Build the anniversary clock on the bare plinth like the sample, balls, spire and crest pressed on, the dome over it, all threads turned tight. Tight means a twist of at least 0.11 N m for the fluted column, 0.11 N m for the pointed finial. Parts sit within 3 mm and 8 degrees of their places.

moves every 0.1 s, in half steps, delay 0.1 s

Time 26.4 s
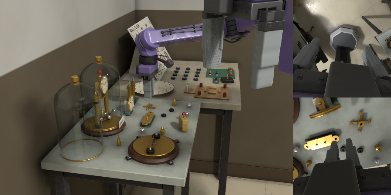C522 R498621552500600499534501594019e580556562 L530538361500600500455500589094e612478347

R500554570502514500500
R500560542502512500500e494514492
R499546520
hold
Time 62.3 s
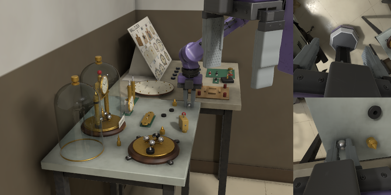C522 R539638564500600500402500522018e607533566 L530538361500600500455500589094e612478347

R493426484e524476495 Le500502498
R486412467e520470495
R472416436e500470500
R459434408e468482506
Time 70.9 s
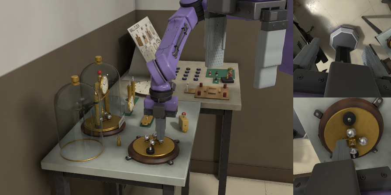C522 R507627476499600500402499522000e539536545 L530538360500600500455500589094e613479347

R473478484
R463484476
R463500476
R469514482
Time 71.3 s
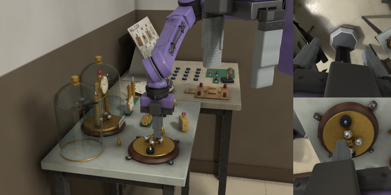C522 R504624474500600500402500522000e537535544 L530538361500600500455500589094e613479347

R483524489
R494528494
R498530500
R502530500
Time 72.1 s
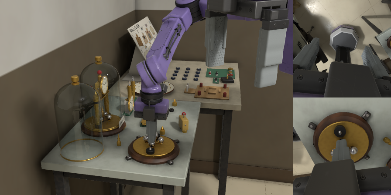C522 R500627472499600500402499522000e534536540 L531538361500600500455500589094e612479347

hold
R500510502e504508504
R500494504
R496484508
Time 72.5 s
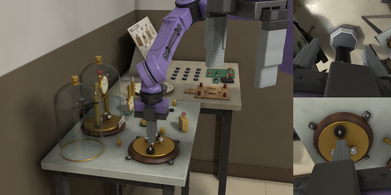C522 R500627472499600500402499521000e534536540 L531538360500600500455500589094e612479347

R493478514
R484478527
R478486539
R478500537
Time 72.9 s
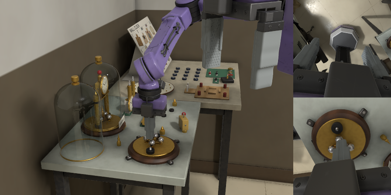C522 R499624474500600500402500521000e535536542 L530538360500600500455500589094e612478347

R482514529
R487524517
R494528508
R498530502
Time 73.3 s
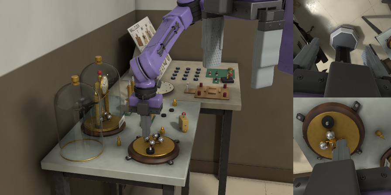C522 R496626479500600500402500522000e537536543 L530538361500600500455500589094e612478347

R502530502
R502532502
hold
hold
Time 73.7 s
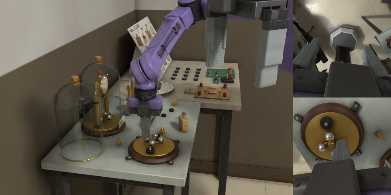C522 R496627479499600500402499521000e536536543 L531538360500600500455500589094e612478347

hold
hold
R502506502
R500482504500504498500
R494462506500524498500
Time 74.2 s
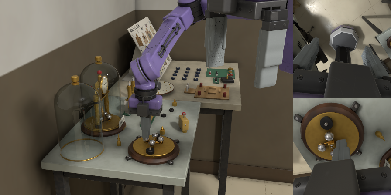C522 R496627479499600500402499521000e536536543 L531538360500600500455500589094e612478347

R484446509500546500500
R467444512500566500500
R451454519500576500523e498496496
R435468526500582500500
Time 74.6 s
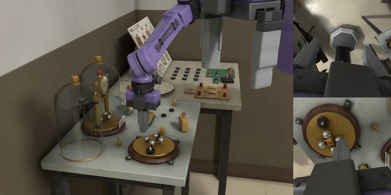C522 R494621480499600500408500538000e537534544 L530538361500600500455500589094e612478347

R424478529500582500500
R420484531500582500500
R424488529500582500500
R439504524500578500500
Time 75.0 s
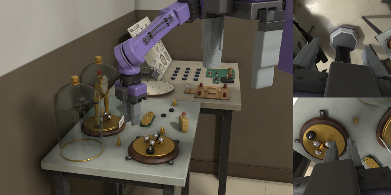C522 R483616484500600500432500573023e536534543 L530538361500600500455500589094e612478347

R455526517500572500500
R475548510500552500500
R486558507
R496548502
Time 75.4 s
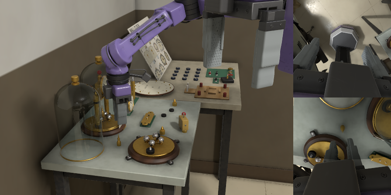C522 R475619487500600500465500594023e533534539 L530538360500600500455500589094e612478347

hold
R500510500
hold
hold
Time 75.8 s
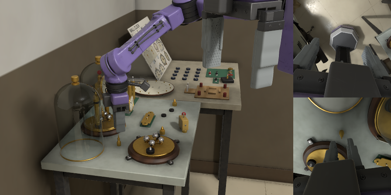C522 R474625487500600500470500595023e532535538 L530538361500600500455500589094e612478347

hold
R500524500
R500546500
R502560500
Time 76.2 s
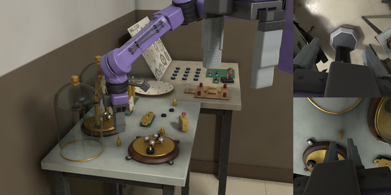C522 R474626487500600500470500595023e532535538 L530538361500600500455500589094e612478347

R500558500e491524482
R500540498e495522490
Re498514494
hold
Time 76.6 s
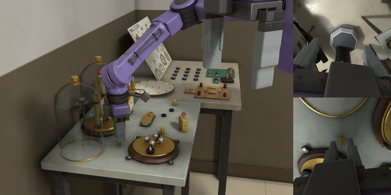C522 R474634487500600500470500595023e531538535 L530538360500600500455500589094e612478347

R500502500500500502477
R500500500
hold
hold
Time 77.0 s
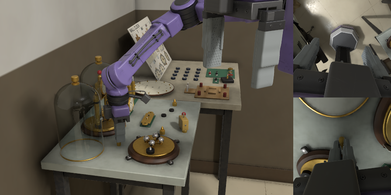C522 R474635487500600500470500595009e531539535 L530538360500600500455500589094e612478347

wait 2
R502480500
R504456498
R516426495
R533408490
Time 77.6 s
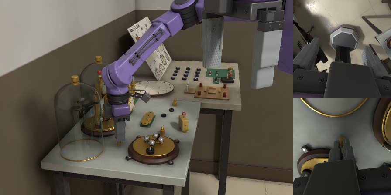C522 R474633487499600500470500595008e531538536 L530538360500600500455500589094e612478347

R563410480
R590424471
R612448465
R620466463
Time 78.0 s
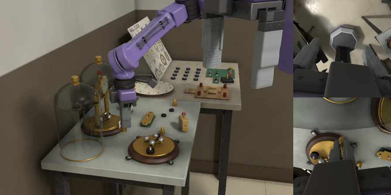C522 R481619485499600500470500595008e535533542 L530538361500600500455500589094e612478347

R610486466
R590504471
R563526480
R535538488e498512496
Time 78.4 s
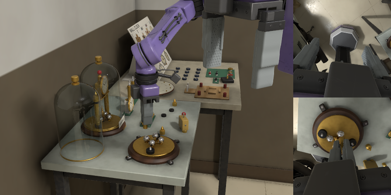C522 R498616480499600500470499595008e540532547 L530538361500600500455500589094e612478347

R518536495e498516496
Re498514496
hold
hold
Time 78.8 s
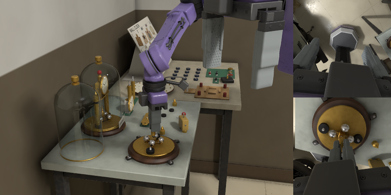C522 R503621478500600500470499595008e539534546 L530538360500600500455500589094e612478347

hold
hold
R500504500
R500508500
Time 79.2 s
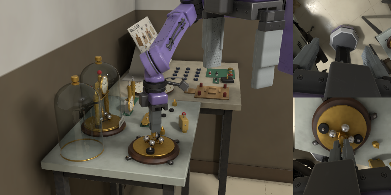C522 R503621478500600500470500595008e540534547 L530538360500600500455500589094e612478347

R500512500
R500514500
hold
R500506500
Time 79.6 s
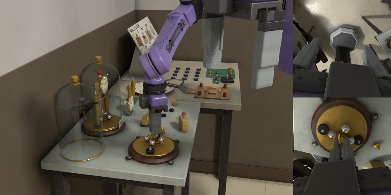C522 R503623478500600500470500595008e539535546 L530538361500600500455500589094e612478347

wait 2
R500508500
R500516500
R500524500
R500530500
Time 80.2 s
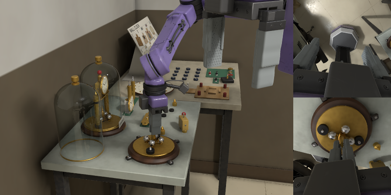C522 R503623478499600500470499595008e539535546 L530538361500600500455500589094e612478347

hold
R500530500
hold
hold
hold
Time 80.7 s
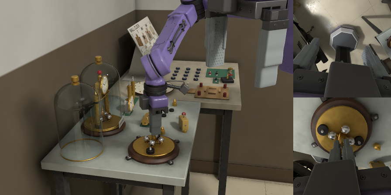C522 R503623478498600500470499595008e539535546 L531538361500600500455500589094e612478347

R500520500
R500512500
R500504500
R500496500
hold
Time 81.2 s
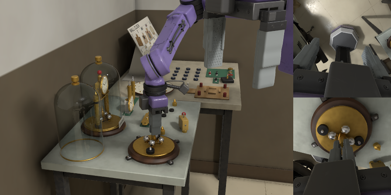C522 R503623478499600501470499595008e539535546 L530538360500600500455500589094e612478347

hold
hold
hold
R500496500500500502512
hold
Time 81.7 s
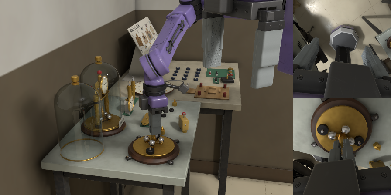C522 R503623478500600500470499595011e539535546 L530538360500600500455500589094e613478347

hold
R502500500500500500500
R500500500
hold
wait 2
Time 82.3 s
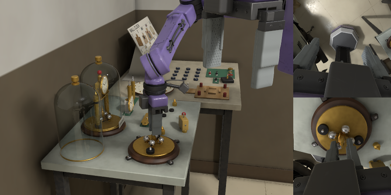C522 R503623478499600500470499595020e539534546 L530538361500600500455500589094e612478347

R500478500
R500452502
R498424508
R495408520
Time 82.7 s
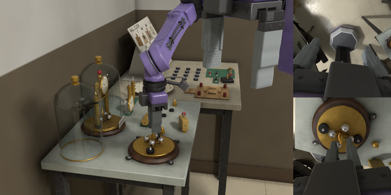C522 R502619478499600500470499595020e540534547 L530538360500600500455500589094e612478347

R487416549
R479434579500500500509
R470458612
R466476630500500498500
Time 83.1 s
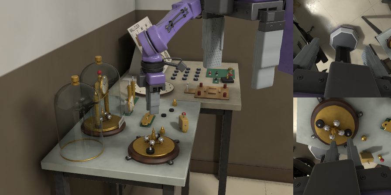C522 R501607485499600500470500595029e546532552 L530538360500600500455500589094e612478347

R462484642
R462486646
R462486646
R462486646
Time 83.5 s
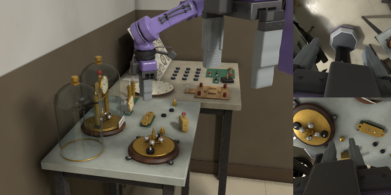C522 R495604507500600500470500595029e557533559 L530538361500600500455500589094e612478347

R460486647
R460486647e531498514
R460488647
R462488646
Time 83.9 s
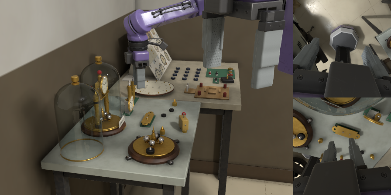C522 R489602529500600500470500595029e564534563 L530538361500600500455500589094e612478347

R460486647
R460486647
R460488645
R462492638
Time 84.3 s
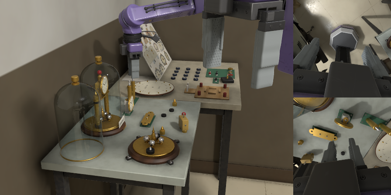C522 R483600551500600500470500595029e566533563 L530538361500600500455500589094e612478347

R467510620
R474528596
R484548563
R490556537
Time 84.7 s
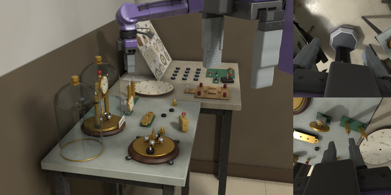C522 R478601569500600499470501595029e561533562 L530538361500600500455500589094e612478347

R495544516
R498526504
R500510500
hold
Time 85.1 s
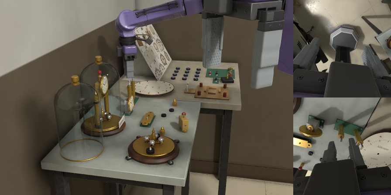C522 R477608573500600500470500595029e558533560 L530538361500600500455500589094e612478347

hold
hold
R500518498
R498536496
R500558496
